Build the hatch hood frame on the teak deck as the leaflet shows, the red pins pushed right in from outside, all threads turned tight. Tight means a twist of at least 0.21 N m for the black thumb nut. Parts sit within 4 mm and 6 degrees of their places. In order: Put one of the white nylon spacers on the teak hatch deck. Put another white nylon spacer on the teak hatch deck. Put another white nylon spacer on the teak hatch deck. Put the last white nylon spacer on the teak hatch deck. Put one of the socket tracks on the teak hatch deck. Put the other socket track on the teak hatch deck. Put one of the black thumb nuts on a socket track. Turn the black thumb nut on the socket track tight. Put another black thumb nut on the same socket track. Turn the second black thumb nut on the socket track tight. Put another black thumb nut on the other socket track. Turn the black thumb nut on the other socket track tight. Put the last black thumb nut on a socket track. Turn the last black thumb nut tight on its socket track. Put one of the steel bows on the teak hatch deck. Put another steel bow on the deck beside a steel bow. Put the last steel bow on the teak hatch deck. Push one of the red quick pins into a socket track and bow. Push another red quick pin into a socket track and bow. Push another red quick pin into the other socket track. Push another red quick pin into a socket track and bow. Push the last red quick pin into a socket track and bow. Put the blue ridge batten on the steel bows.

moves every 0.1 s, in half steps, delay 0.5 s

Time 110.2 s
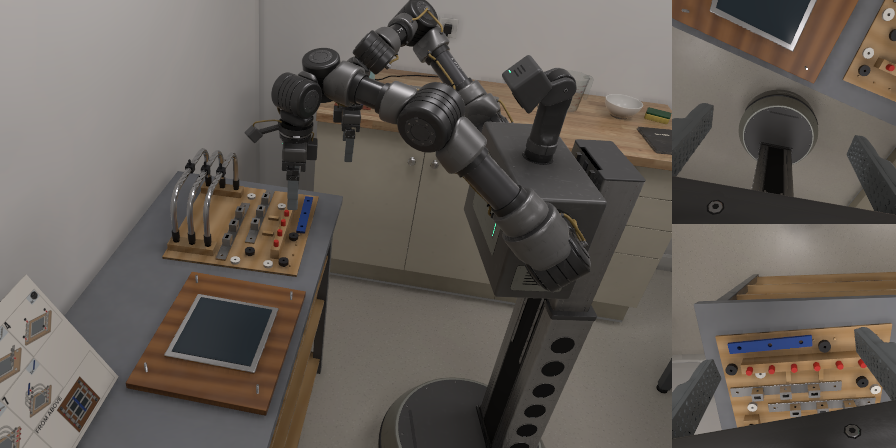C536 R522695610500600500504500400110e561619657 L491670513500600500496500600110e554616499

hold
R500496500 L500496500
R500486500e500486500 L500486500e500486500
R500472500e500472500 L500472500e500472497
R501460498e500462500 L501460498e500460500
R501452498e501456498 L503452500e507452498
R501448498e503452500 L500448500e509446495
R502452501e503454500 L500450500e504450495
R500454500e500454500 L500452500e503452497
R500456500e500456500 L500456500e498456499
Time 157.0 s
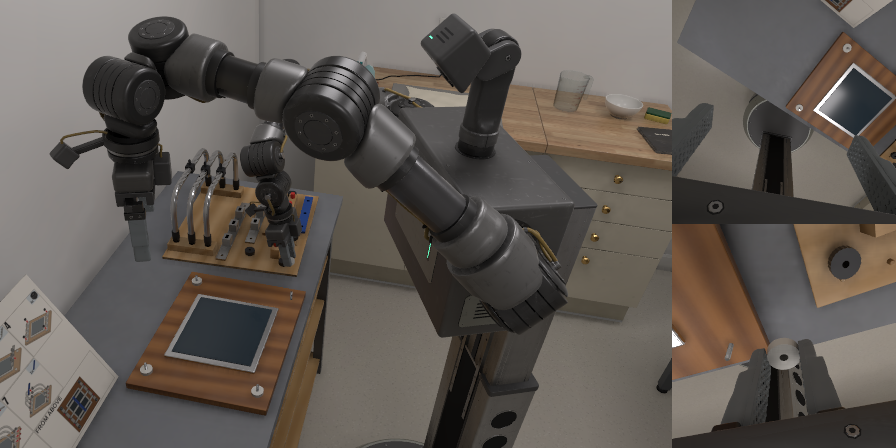C536 R490744538521598496522499597025e477649595 L443633420500600500478500598110e507578419

R501506498
R500500500
hold
R500500500
R502504501
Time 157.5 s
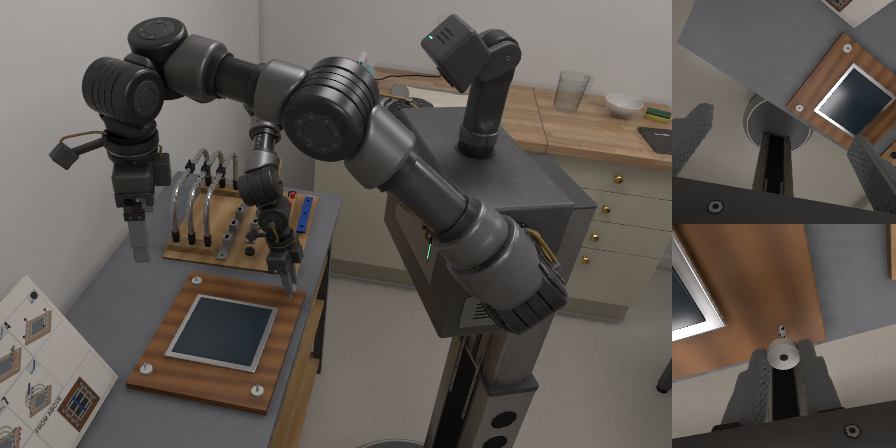C536 R491750527521598496522500597025e470655584 L443633420500600500478500598110e507578419

R502508501
R503510500
R501512498
R500512500
R500512500e500502500
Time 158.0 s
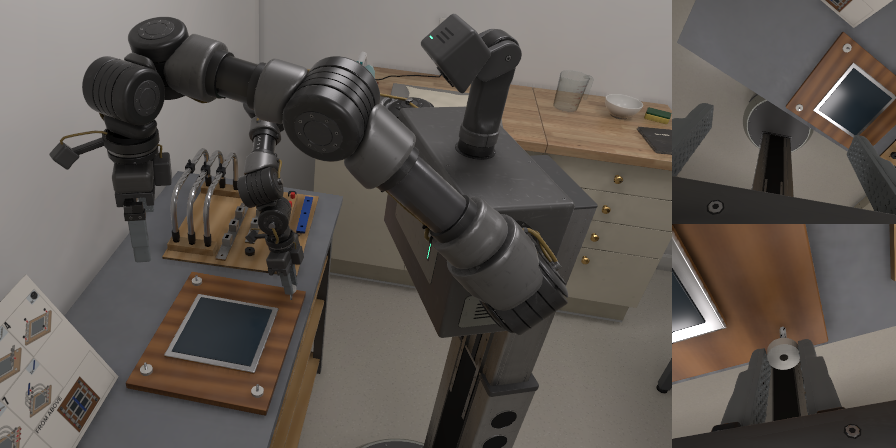C536 R491751527521598496522500597025e470656584 L443633420500600500478500598110e507578419

R500512500e500502500
R500512500e500504497
R502512501
R500510500
R500510500
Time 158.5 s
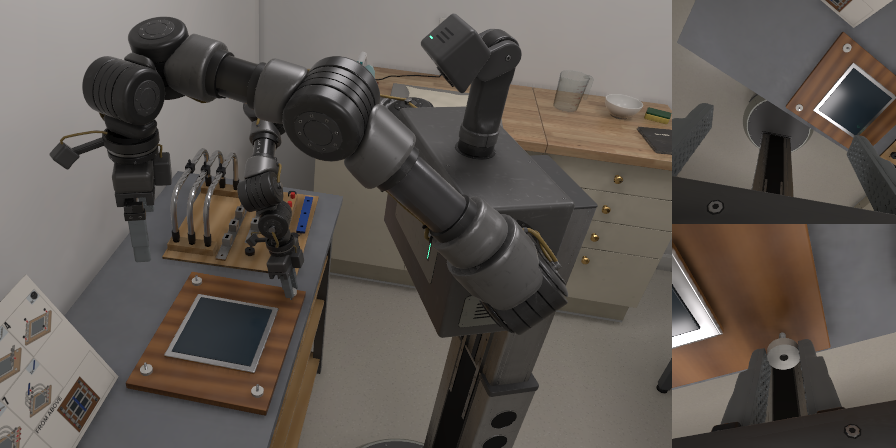C536 R492754527521598496522500597025e470658583 L443633420500600500478500598110e507578419

R501510498
R501512498
R500510500
R500506500
hold
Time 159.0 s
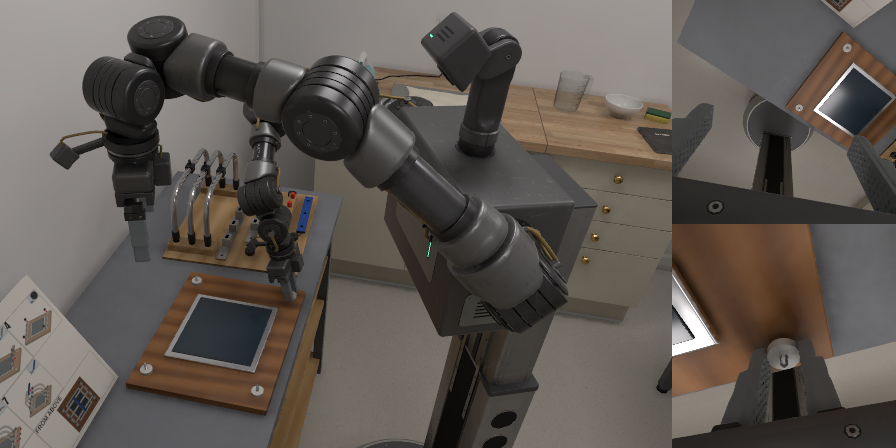C536 R491757527521598496522500597025e471659583 L443633420500600500478500598110e507578418

R500500500
hold
hold
hold
hold
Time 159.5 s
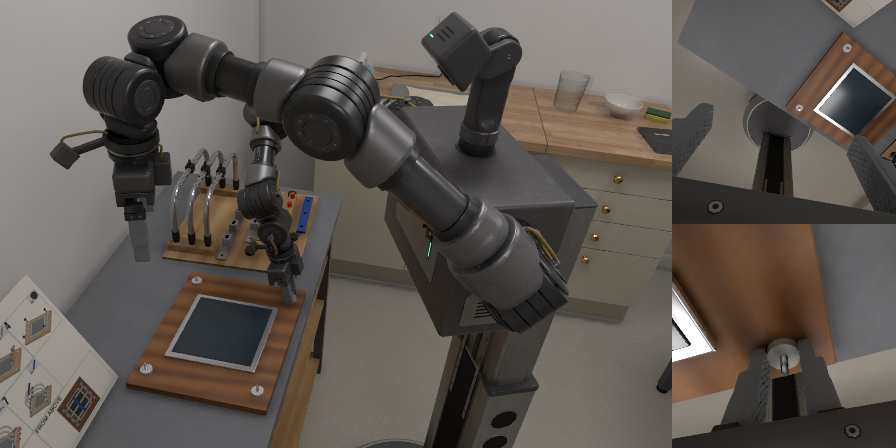C536 R492759527521598496522500597025e471661582 L443633420500600500478500598110e507578418

hold
R500500500500500500520
hold
hold
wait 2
R501484498
